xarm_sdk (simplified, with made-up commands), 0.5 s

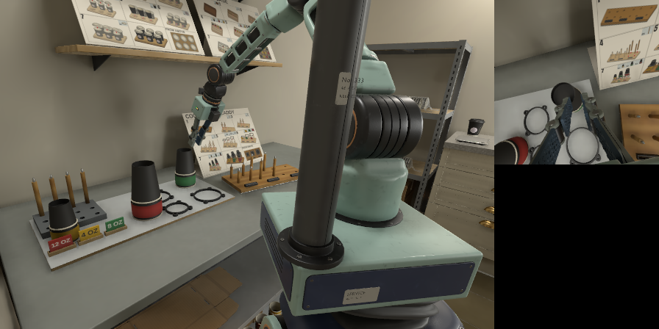R 634 306 195, 39 31 -87, 62 -79 0, 21. Camera -369 276 445, 93 -16 -33, -16 -99 4
arm.set_servo_cartesian([633.6, 305.9, 195.4, 179.9, -30.0, 38.3])
arm.set_gripper_position(129)

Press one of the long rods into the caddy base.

arm.set_servo_cartesian([579.5, 419.2, 201.4, 179.9, -30.0, 37.9])
